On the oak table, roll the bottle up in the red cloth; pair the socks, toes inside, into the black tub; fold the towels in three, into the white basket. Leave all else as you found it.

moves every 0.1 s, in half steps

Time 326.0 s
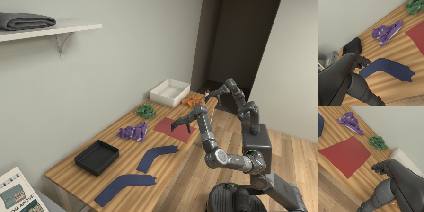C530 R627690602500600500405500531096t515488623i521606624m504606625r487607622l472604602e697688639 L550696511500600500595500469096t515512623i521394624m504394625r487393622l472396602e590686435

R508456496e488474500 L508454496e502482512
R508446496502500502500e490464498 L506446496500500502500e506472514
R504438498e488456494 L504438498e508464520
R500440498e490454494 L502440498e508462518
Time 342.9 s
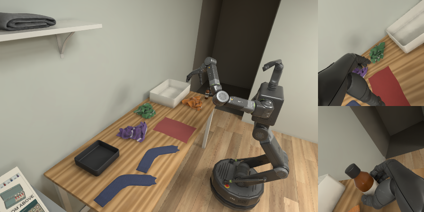C530 R659745761417531546549500587038t515515624i521566626m504569625r488572622l472567609e751738674 L585651621500600500588500452096t515512623i521394624m504394625r487393622l472396602e620652550

Rt501513498i500496498m500496499
Rt501520496i500493497m500494498r500498499
Rt501521496i500491497m500494498r500497499
Ri500489497m500493498l500499500
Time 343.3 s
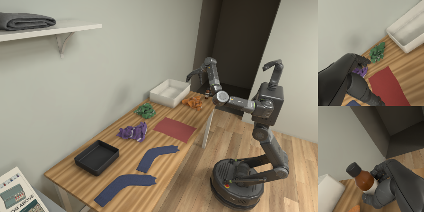C530 R659745761417531546548500587033t515520624i521566625m504568625r488570621l472564609e751738674 L585651621500600500588500452096t515512623i521394624m504394625r487393622l472396602e620652550

Rt501519496
Rm500492498
Rt501520496i499489497
R502494498t501521496i499488497
R502482498
R502464500
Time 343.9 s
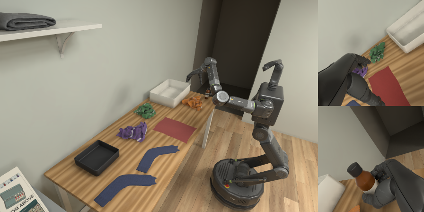C530 R659744761417531546548500587033t515520624i521566625m503568626r488570621l472563609e751738674 L584651621500600500588500452096t515512623i521394624m504394625r487393622l472396602e620652550

R500444500
R500436498e504488522
R500436496e504488522
R502444496e504488520
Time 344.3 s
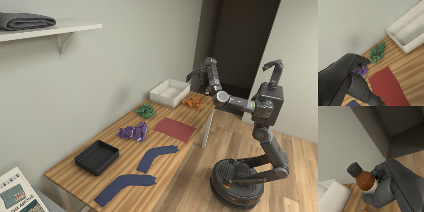C530 R659733761417531546549500587033t515520624i521566625m503568626r488570621l472563609e752736677 L585651621500600500588500452096t515512623i521394624m504394625r487393622l472396602e620652550

R502454496502498500500
R500464492502496496500
R500468488504494492500
R498468482504492488500
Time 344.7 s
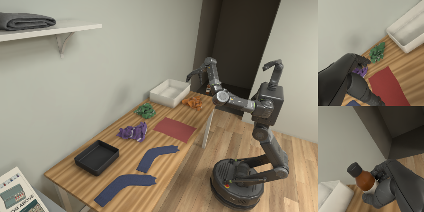C530 R659727760417533545547498588033t515520624i521566625m503568626r488570621l472563609e753735680 L585651621500600500588500452096t515512623i521394624m504394625r487393622l472396602e620652550

R498470478506488484500
R495470472506484480500
R493470468508482478500
R493472464507480476500
